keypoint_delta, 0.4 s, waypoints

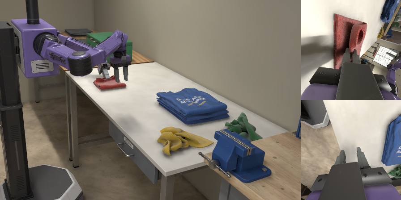R -124 555 1671, 7 100 4, 88 -8 47, 37. L -251 707 2125, 39 57 -72, 26 -82 -51, 10. Base. Camera 1546, 2 37 93, 100 -5 0

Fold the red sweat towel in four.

R500500500 L498501504510462481498512505 B500500500
